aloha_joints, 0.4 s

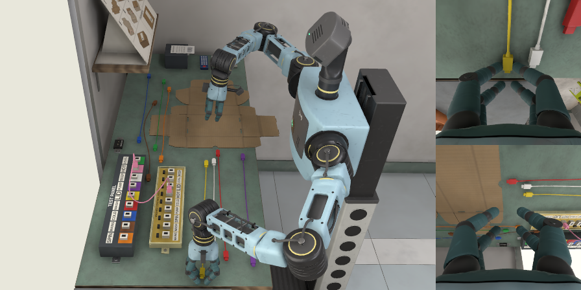R joints 92 72 -82 135 90 -92 -28, 377 -233 182, 15 1 -99, 0 100 1, 27, tips 19 -22 131, 19 21 131, -19 22 131, -19 -22 131. L joints 66 71 -85 114 67 -85 45, 409 343 20, 1 20 -98, -100 2 0, 13, tips 19 13 132, 19 -16 132, -19 -13 131, -19 12 131. Torso joints 686. Base. Camera 427 1132 1173, -4 -77 -64, -100 3 4
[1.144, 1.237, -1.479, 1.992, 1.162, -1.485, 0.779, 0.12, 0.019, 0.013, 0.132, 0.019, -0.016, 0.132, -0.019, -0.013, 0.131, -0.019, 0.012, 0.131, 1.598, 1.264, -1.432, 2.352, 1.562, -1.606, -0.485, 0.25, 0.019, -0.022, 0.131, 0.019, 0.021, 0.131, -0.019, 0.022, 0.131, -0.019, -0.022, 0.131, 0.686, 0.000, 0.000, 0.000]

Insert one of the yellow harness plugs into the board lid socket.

[1.192, 1.268, -1.426, 2.035, 1.247, -1.548, 0.761, 0.00, 0.019, -0.004, 0.122, 0.019, 0.012, 0.116, -0.019, 0.011, 0.118, -0.019, -0.012, 0.117, 1.611, 1.211, -1.421, 2.351, 1.568, -1.622, -0.434, 0.25, 0.019, -0.022, 0.131, 0.019, 0.022, 0.131, -0.019, 0.021, 0.131, -0.019, -0.021, 0.131, 0.685, 0.000, 0.000, 0.000]
